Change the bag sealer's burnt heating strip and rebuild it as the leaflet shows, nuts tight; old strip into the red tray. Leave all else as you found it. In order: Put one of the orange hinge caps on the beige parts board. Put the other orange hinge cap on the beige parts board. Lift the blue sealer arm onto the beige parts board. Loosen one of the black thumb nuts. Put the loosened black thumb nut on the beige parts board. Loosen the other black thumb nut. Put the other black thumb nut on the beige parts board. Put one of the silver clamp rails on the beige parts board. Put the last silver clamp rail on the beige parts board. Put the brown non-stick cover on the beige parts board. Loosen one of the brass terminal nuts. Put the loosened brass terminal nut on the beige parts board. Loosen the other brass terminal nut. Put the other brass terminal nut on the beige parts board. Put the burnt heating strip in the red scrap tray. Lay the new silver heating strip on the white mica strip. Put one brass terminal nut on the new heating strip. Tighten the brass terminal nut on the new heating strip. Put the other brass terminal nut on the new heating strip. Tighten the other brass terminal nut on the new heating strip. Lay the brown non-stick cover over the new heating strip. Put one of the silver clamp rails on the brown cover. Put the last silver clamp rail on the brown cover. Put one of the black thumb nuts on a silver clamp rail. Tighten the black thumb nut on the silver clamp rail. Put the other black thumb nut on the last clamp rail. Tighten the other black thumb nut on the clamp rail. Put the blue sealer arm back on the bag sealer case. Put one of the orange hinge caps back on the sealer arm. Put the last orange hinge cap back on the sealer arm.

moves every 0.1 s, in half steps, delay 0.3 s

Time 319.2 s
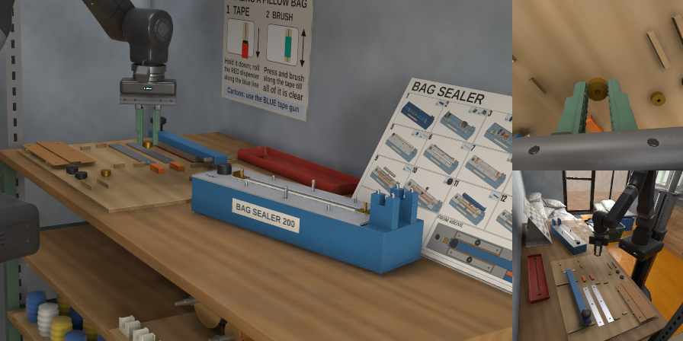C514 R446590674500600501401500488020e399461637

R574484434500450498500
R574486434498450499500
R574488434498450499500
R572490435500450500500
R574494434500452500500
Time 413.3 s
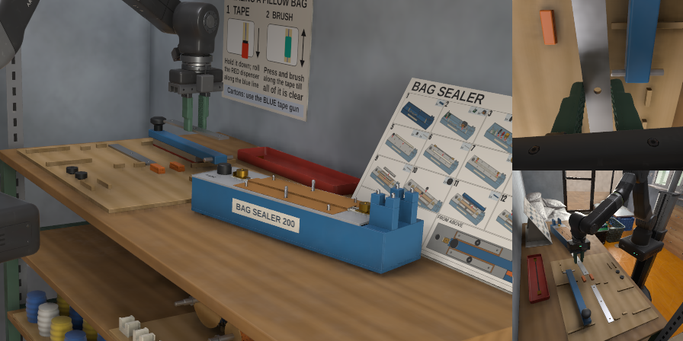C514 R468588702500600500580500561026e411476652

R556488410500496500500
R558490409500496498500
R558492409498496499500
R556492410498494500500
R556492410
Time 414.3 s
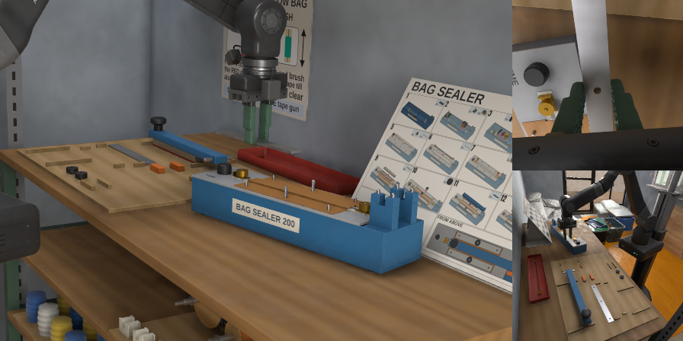C514 R501583651500600500574500567026e428471628

R556504410500494498500
R554506412
R549510422498496500500
R540514438
R522518464500498498500
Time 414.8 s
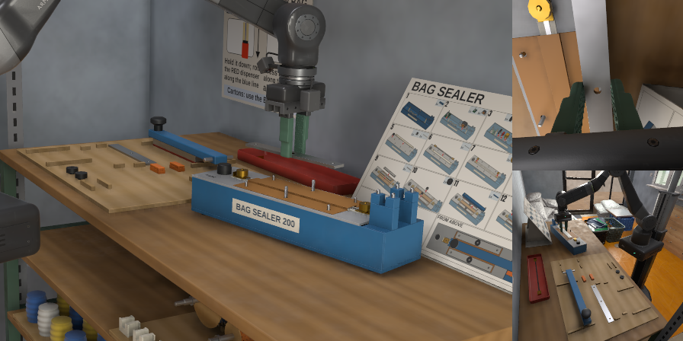C514 R517584626500600501571500571026e438475617

R507520486
R497512497
hold
hold
hold
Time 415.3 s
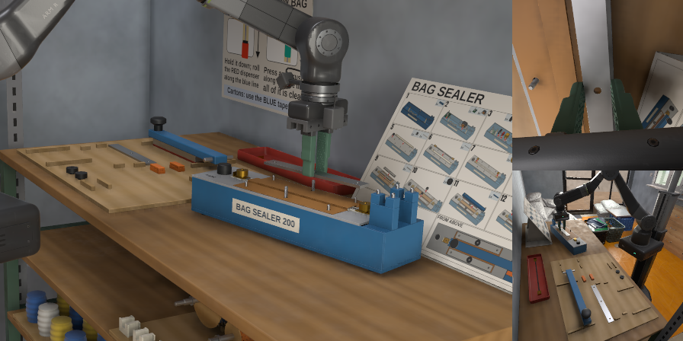C514 R525589615500600500569500572026e446481611

hold
hold
R497496503
hold
R496498501
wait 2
R498500499
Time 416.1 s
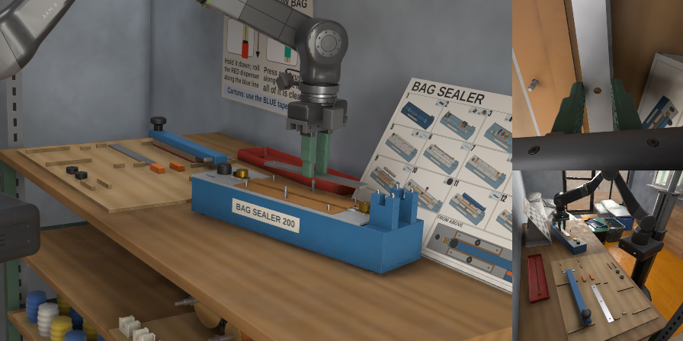C514 R525589615500600500569500572026e446481611

R498504499
R498506499
R496508501
R496508501
R498508500
R498508499
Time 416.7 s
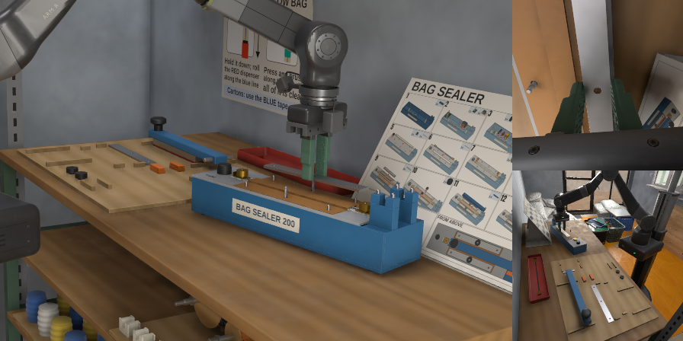C514 R525591615500600500569500572026e446482611

R498508499
R496508501
R496508501
R498508500
R498508500
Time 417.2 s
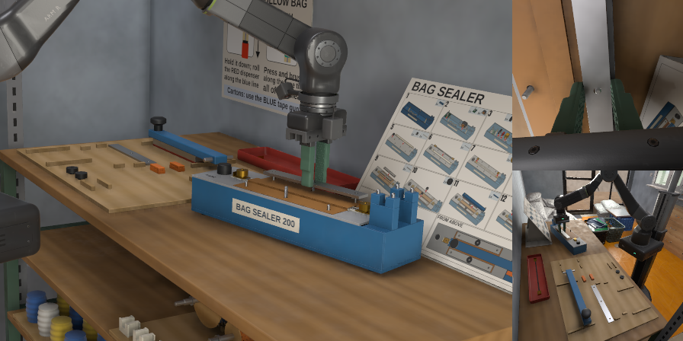C514 R525594615500600500569500572026e447483611

R498504500
R498500500
hold
hold
R498500500500500500510
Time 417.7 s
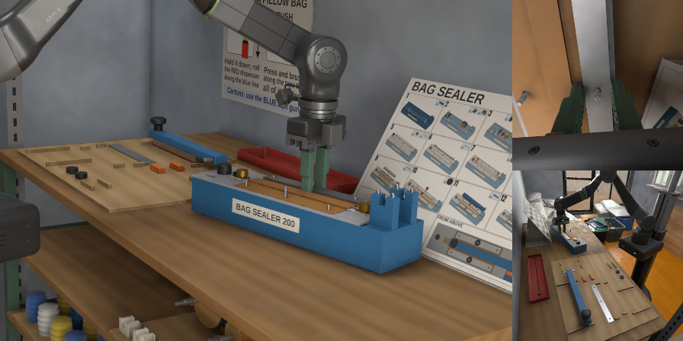C514 R525596615500600500570500572026e448484612

R498500500500500500503
R496488501
R493468504
R477450516
R462442545500502500500
R449452566500504500503
R440466575500504500500
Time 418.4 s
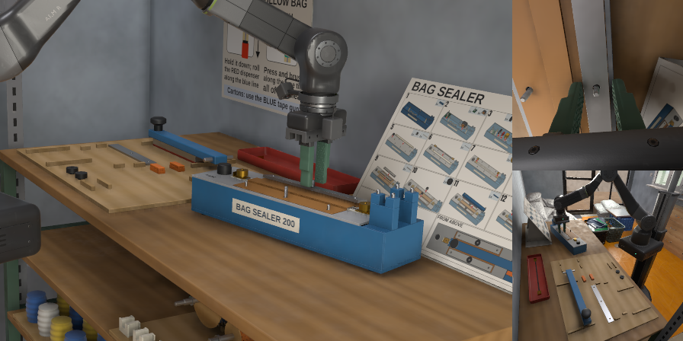C514 R524592616500600500570500572029e447483612

R437478578500504500500
R435484580500504500500
R434490582500504500500
R434494582500504500500
R434496581500504502500
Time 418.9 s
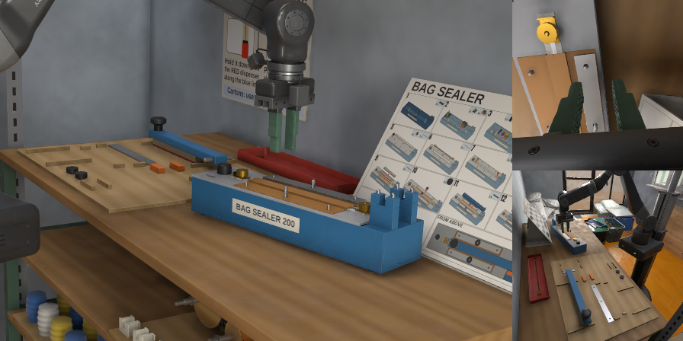C514 R509582635500600500572500569031e435473619

R435498580500504502500
R436500582502504500500
R434504582502506500500
R434506581
R435506580500504500500
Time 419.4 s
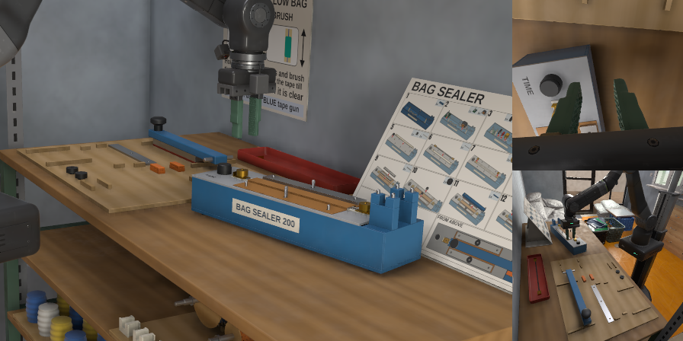C514 R492581658500600500575500566032e423469628

R435506580500504500500
R435508580500504502500
R435510580502504501500
R435512580502504500500
R435512580500504500500
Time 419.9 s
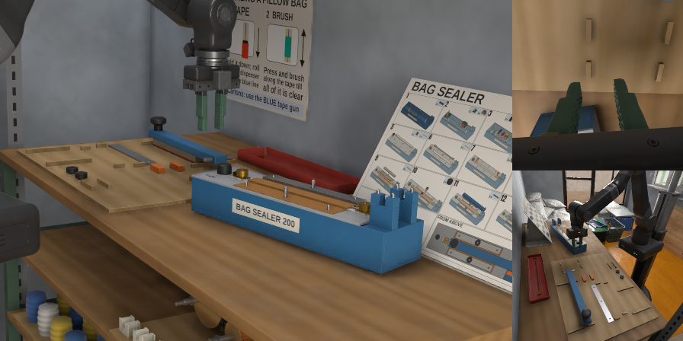C514 R474583681500600499578500563032e414468638

R437512580500504500500
R437514580502504500500
R435514580502504501500
R437516580500504502500
R437518578500504500500
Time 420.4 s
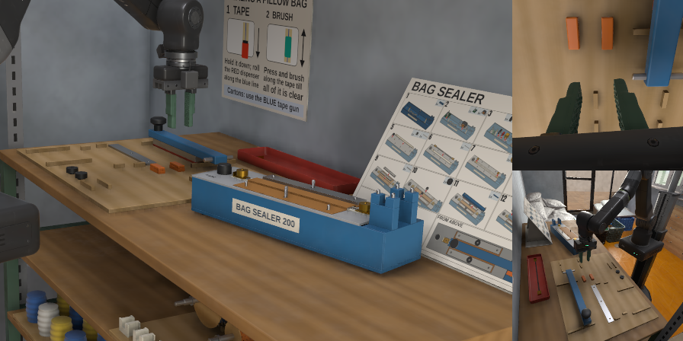C514 R456587704500600499580500560032e406472650

R437520578502504500500
R437520578502504500500
R440522575500504500500
R444524572500504502500
R454526557502504501500
